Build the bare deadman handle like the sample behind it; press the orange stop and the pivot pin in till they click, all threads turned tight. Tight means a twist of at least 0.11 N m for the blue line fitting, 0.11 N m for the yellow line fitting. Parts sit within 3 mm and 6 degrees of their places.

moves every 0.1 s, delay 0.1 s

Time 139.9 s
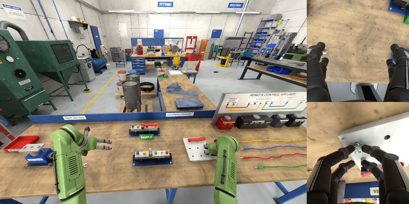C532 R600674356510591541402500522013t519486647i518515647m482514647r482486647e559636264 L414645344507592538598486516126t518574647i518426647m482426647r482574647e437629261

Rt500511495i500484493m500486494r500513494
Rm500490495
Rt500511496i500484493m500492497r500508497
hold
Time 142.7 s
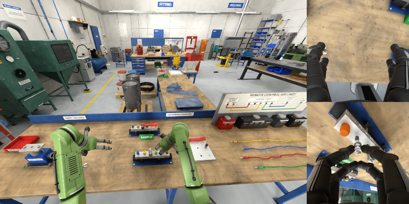C532 R510655351467591526439500421010t519488646i518514646m482506644r482494643e543630265 L414645344507592538598486516126t518574647i518426647m482426647r482574647e437629261

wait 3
R501500499
hold
hold
R501499499
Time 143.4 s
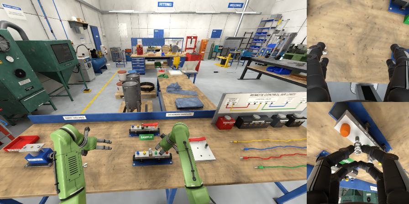C532 R511655351467591526439500421010t519487646i518513646m482506644r482494643e543630265 L414645344507592538598486516126t518574647i518426647m482426647r482574647e437629261

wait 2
R501501499
R502503499
R502505499
R501505499
R500505499
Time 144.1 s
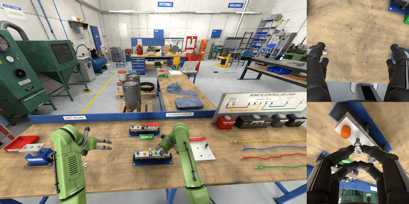C532 R511656351467591526439500421010t519487646i518513646m482506644r482494643e543630265 L414645344507592538598486516126t518574647i518426647m482426647r482574647e437629261

R500506499
R500506499
R501506499
Re500505503
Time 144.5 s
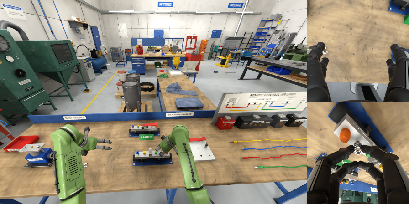C532 R511659351467591526439500421010t519487646i518513646m482506644r482494643e544631264 L414645344507592538598486516126t518574647i518426647m482426647r482574647e437629261

R501501499
hold
hold
Rt500505498i500492497m500496498r500504498
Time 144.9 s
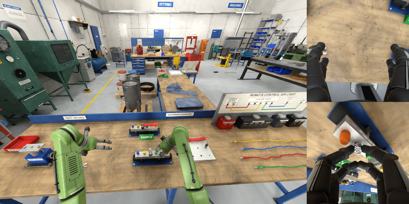C532 R511660351467591526439500421010t519487646i518513646m482506644r482494643e544632264 L414645344507592538598486516126t518574647i518426647m482426647r482574647e437629261

Rt500501500i500499500m500499500r500501500
Rt500499500i500501500m500501500r500499500
Rt500499500i500501500m500502500r500498500
Rt500498500i500502500m500502500r500498500
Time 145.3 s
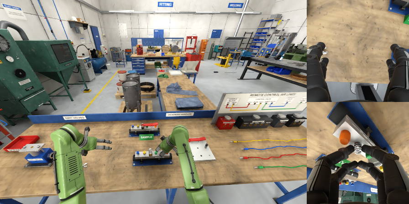C532 R511660351467591526439500421013t519486647i518515647m482507644r482492644e544632264 L414645344507592538598486516126t518574647i518426647m482426647r482574647e437629261

Rt500497500i500502500m500503500r500497500
Rt500492500i500508500m500512502r500489502
Rt500490500i500509500m500515502r500486502
Rm500513502r500487502
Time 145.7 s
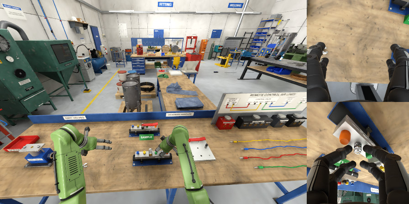C532 R511660351467591526439500421024t519480647i518520647m482514645r482486645e544632264 L414645344507592538598486516126t518574647i518426647m482426647r482574647e437629261

Rm500508501
Rm500504501r500495501
Ri500501500
R500495499m500502500
R500488499m500501500
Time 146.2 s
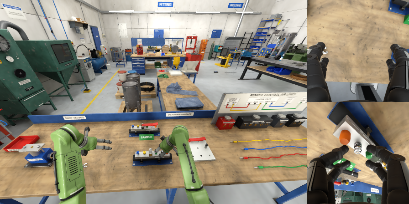C532 R511660351467591526439500421035t519474647i518525647m482525647r482475647e544632264 L414645344507592538598486516126t518574647i518426647m482426647r482574647e437629261

R503481500499499499500
R508478503499497498500
R520478508498494497500
R534480515497491496500
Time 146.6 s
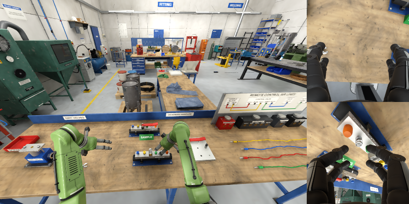C532 R512653351467591525440500420036t519474647i518526647m482526647r482474647e543629267 L414645344507592538598486516126t518574647i518426647m482426647r482574647e437629261

R545484521496488494500
R552489524496486492500
R554494524496485491500
R555497524496485491500e515475536
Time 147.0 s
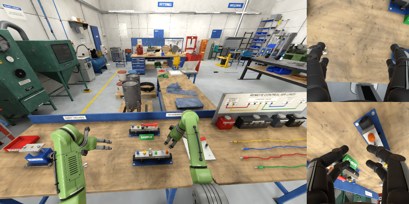C532 R529647359471595515454500411036t519474647i518526647m482526647r482474647e547619279 L414645344507592538598485516126t518574647i518426647m482426647r482574647e437629261

R555500524497485490500e516477535
R555504524498485490500e516481533
R554509524499485490500e516486530
R554511524499485490500
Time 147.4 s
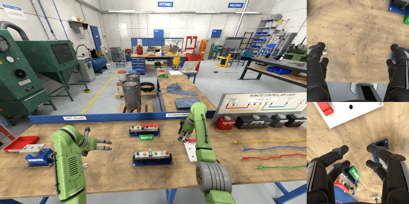C532 R551648369481598504474499403036t519474647i518526647m482526647r482474647e554611293 L414646344507592538598485516126t518574647i518426647m482426647r482574647e437629261

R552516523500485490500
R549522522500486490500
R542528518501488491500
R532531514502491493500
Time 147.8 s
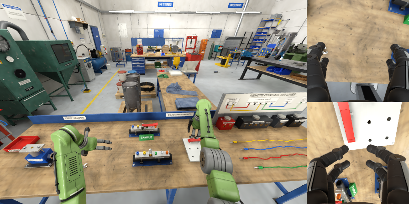C532 R573655378493600499495498400036t519474647i518526647m482526647r482474647e561608305 L414646344507592538598486516126t518574647i518426647m482426647r482574647e437629260

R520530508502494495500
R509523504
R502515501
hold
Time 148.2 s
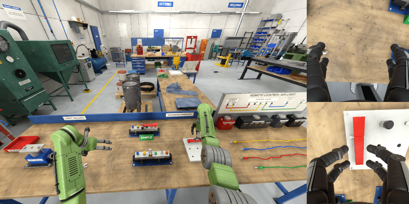C532 R583667382499600499505499400036t519474647i518526647m482526647r482474647e564612308 L414646344507592538598486516126t518574647i518426647m482426647r482574647e437629260

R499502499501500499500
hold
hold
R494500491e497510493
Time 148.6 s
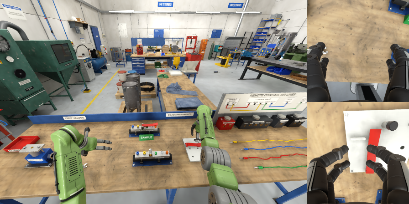C532 R583668383500600500504500400036t519474647i518526647m482526647r482474647e564613308 L414646344507592538598486516126t518574647i518426647m482426647r482574647e437629260

R488501483500501500500e493517487
R482504476500503500500e490523481
R481505475500503500500e489521479
R486513481500502500500e492518484
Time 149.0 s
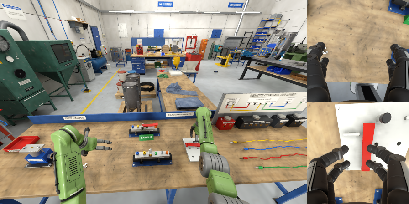C532 R578669376501600500502500400036t519474647i518526647m482526647r482474647e560622300 L414646344507592538598486516126t518574647i518426647m482426647r482574647e437629260

R493518490e496512492
R498519497e499507497
R500516499
R500509499
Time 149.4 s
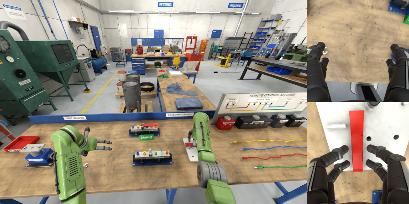C532 R575676373501600500501500400036t519474647i518526647m482526647r482474647e559625298 L414646344507592538598486516126t518574647i518426647m482426647r482574647e437629261

hold
R500500498
hold
R500500499
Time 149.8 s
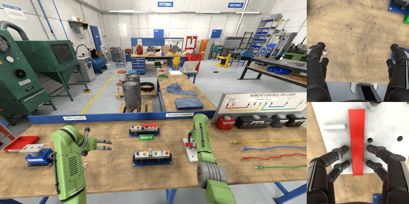C532 R576678373501600500501500400036t519474647i518526647m482525647r482474647e559626298 L414646344507592538598486516126t518574647i518426647m482426647r482574647e437629261

Rm500501500
Rt500505500i500495500m500495500r500505500
hold
Rt500505500i500495500r500505500
Rt500505500i500495500m500499500r500505500
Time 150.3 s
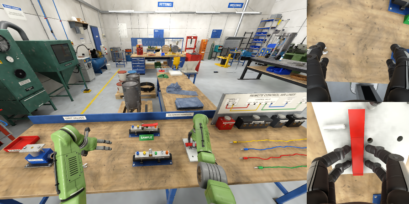C532 R576678373501600500501500400027t519479647i518522647m482523647r482478647e559626298 L414646344507592538598486516126t518574647i518426647m482426647r482574647e437629261

Rt500505500i500495500m500501500r500505500
Rt500505500i500495500r500505500
Rt500500499i500499500r500505500
Rt500502499i500497499m500498500r500502500
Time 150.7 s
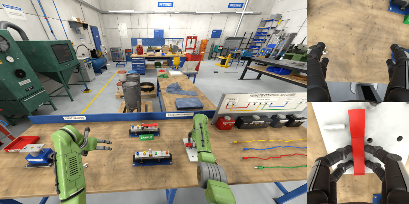C532 R576678373501600500501500400022t519482647i518520647m482523647r482483647e559626298 L414646344507592538598486516126t518574647i518426647m482426647r482574647e437629261

Rt500511496i500485494m500486496r500512495
Rt500520492i500473488m500474490r500523489
Rt500524489i500466483m500468485r500530484
hold
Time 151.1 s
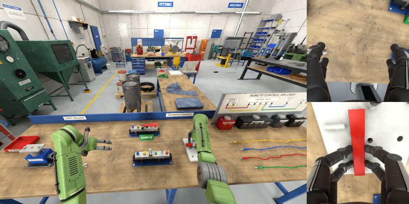C532 R576678373501600500501500400019t519484646i518519646m482520646r482485646e559626298 L414646344507592538598486516126t518574647i518426647m482426647r482574647e437629261

Rm500470486
hold
R500495499
R500487499
R498477499
R495469497
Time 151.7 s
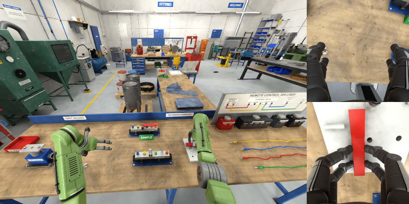C532 R575676373501600500501500400019t519484646i518519646m482520646r482485646e559625298 L414646344507592538598486516126t518574647i518426647m482426647r482574647e437629260

R486462494
R474458489
R461459485
R451465481499499500500
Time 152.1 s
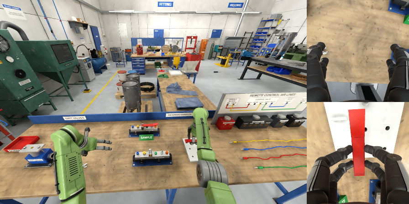C532 R568659370501600501501501400019t519484646i518519646m482520646r482485646e555618296 L414646344507592538598486516126t518574647i518426647m482426647r482574647e437629260

R444473479
R441479478499499501500
R440485477499499501500
R439490477
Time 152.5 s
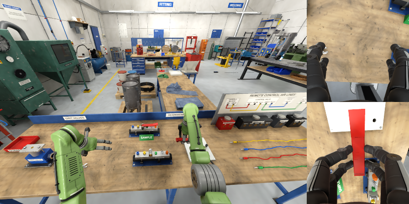C532 R549650363501600501502501400019t519484646i518519646m482520646r482485646e548613290 L414646344507592538598486516126t518574647i518426647m482426647r482574647e437629261

R438494476499499501500
R438498476
R442503477499499501500
R448507480
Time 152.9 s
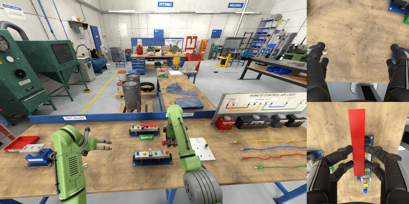C532 R524647354501600501504501400019t519484646i518519646m482520646r482485646e538610283 L414646344507592538598486516126t518574647i518426647m482426647r482574647e437629261

R461510485500499500500
R475512490
R488510494
R496504497
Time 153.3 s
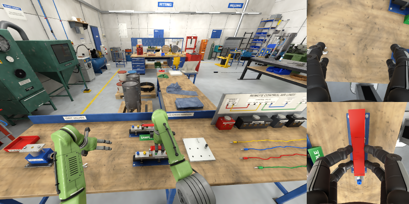C532 R507651349501600501505500400019t519484646i518519646m482520646r482485646e533612280 L415646344507592538598485516126t518574647i518426647m482426647r482574647e438629261

R500501499500500501500
R501499499
hold
R501499500500501497500
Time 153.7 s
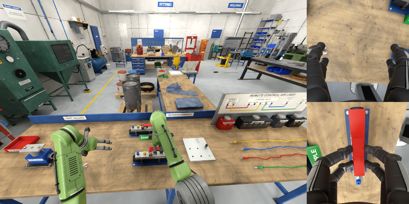C532 R506652348500600500505500400019t519484646i518519646m482520646r482485646e532613279 L414646344507592538598486516126t518574647i518426647m482426647r482574647e437629261

R500501501500502490500
R500501502500502489500e489489506 Le500501501
R500502500500501493500
R501503499500500498500
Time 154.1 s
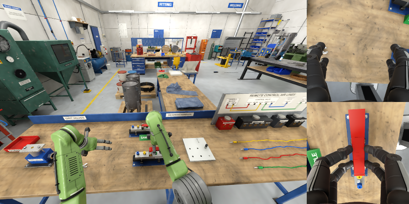C532 R506653349511599500502500400019t519484646i518519646m482520646r482485646e529611281 L414647344507592538598486516126t518574647i518426647m482426647r482574647e437630261

R501504498
R501503499
R501503499
R501503499
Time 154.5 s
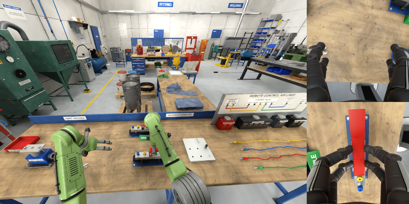C532 R506655349512599500503499400019t519484646i518519646m482520646r482485646e529612281 L414647344507592538598486516126t518574647i518426647m482426647r482574647e437630261

R501504499
R501506499
R501508499
R501508499
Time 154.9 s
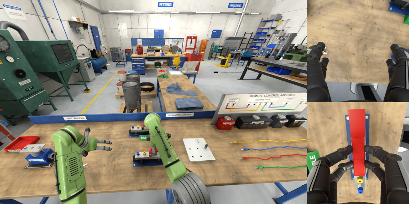C532 R506657349512599500502500400019t519484646i518519646m482520646r482485646e530613281 L415647344507592538598485516126t518574647i518426647m482426647r482574647e437630261

R501506499
R500504499
R501503499
R501501499
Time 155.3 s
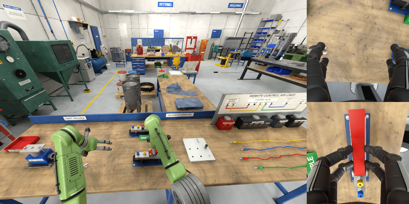C532 R506660349512599500502499400019t519484646i518519646m482520646r482485646e530615280 L414647344507592538598485516126t518574647i518426647m482426647r482574647e437630261

R501500499
hold
hold
Rt500517492i500474489m500477490r500523489
Rt500506498i500491497m500492498r500508497
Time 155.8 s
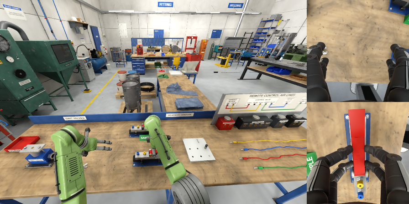C532 R506660349512599500503499400019t519484646i518519646m482520646r482485646e530615280 L414647344507592538598485516126t518574647i518426647m482426647r482574647e437630261

Rt500499500i500501500m500501500r500499500
Rt500499500i500501500m500501500r500499500
Rt500498500i500501500m500501500r500499500
Rt500498500i500501500m500501500r500498500
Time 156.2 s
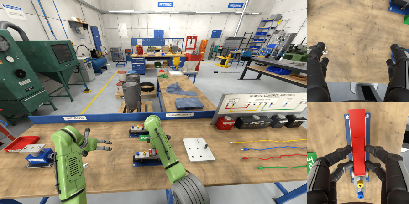C532 R506660349512599500503500400024t519482647i518521647m482522646r482482646e530615280 L414647344507592538598485516126t518574647i518426647m482426647r482574647e437630261

Rt500495500i500504500m500504500r500495500
Rt500495500m500504500r500494500
Ri500502500m500503500
Rm500499500
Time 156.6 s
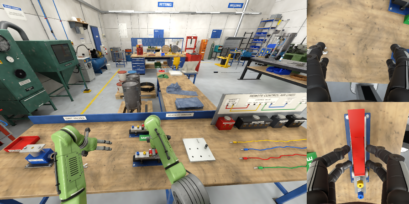C532 R506660349512599500503500400032t519477647i518524647m482525647r482478646e530615280 L414647344507592538598485516126t518574647i518426647m482426647r482574647e437630261

R501498499i500499500
R501492499
R502485499
R507479500500503501500
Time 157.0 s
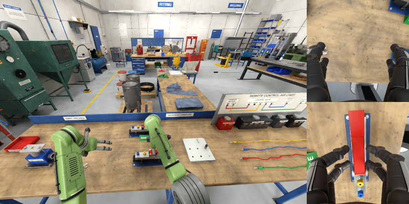C532 R506657349512599500503500400032t519476647i518524647m482524646r482476646e530613280 L414647344507592538598485516126t518574647i518426647m482426647r482574647e437630261

R515477503500507502500
R530478507500514505500
R544482511501520508500
R555487514502524509500
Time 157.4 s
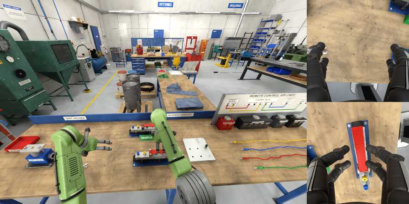C532 R517649352505600499485500401032t519476647i518524647m482524646r482476646e536608281 L415647344508592538598485516126t518574647i518426647m482426647r482574647e438630261

R560490515503526510500
R561493514503527510500
R561496514504527509500
R560498513506527508500e526508501
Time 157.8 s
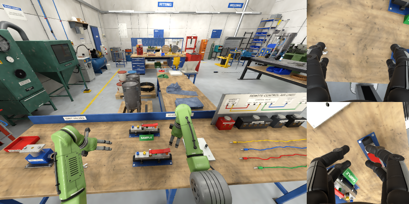C532 R540646358491600504449499414032t519476647i518524647m482524646r482476646e547606282 L414647344507592538598485516126t518574647i518426647m482426647r482574647e437630261

R560500513507527507500e526512500 Le499501502
R560502512507527507500
R559503512508527506500
R559508511509527506500
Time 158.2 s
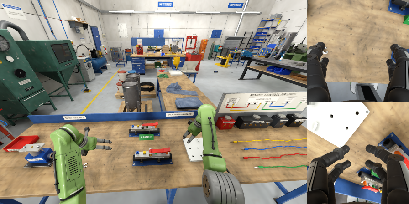C532 R562645363485598516424499435032t519476647i518524647m482524646r482476646e555608282 L414645344507592539598485516126t518574647i518426647m482426647r482574647e437629261

R558511510509526505500
R557515510509525503500
R554519509509524502500
R544524507508521501500
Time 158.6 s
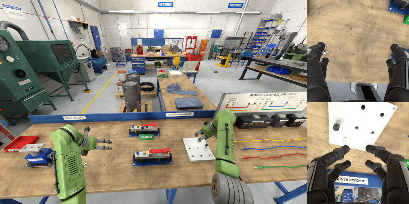C532 R586650368487594532406499467032t519476647i518524647m482524646r482476646e563613280 L414645344507592538598486516126t518574647i518426647m482426647r482574647e437629261

R533526505507516500500
R518524503505509500500
R508519501503504499500
R501510500501502499500
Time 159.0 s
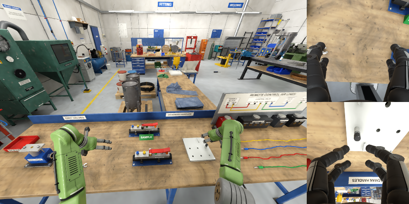C532 R598661371493591542401499486032t519476647i518524647m482524646r482476646e567620278 L414645344507592538598486516126t518574647i518426647m482426647r482574647e437629261

hold
hold
hold
hold
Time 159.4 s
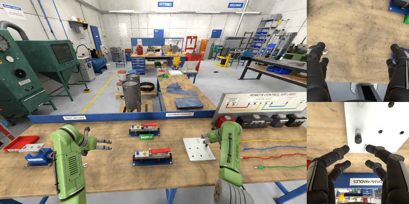C532 R598662371494591542401500487032t519476647i518524647m482524646r482476646e566621278 L414645344507592538598486516126t518574647i518426647m482426647r482574647e437629261

hold
R498500499
hold
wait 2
R499506499t500501500i500498500m500499500r500501500
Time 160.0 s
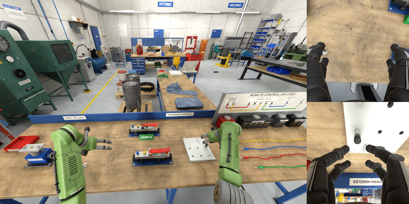C532 R598662371494591542401500487032t519476647i518524647m482524646r482476646e566621278 L414645344507592538598486516126t518574647i518426647m482426647r482574647e437629261

R499513499500499500500t500507498i500490497m500490498r500509498
R499517499t500502500i500498500m500498500r500502500
R500514499t500505499i500493498m500493498r500507498
R500508499t500499501i500503501m500503501r500498501
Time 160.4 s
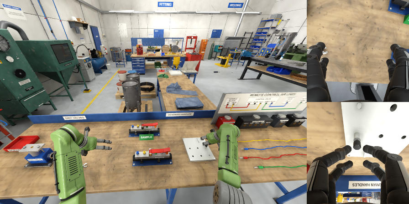C532 R598667371494591542401500486023t519480646i518519646m482519646r482481646e566623277 L414645344507592538598486516126t518574647i518426647m482426647r482574647e437629261

R500502499
Rm500503501
Rt500499500
Rt500503500i500498500m500498500r500502500
Rt500505500i500496500m500496500r500505500
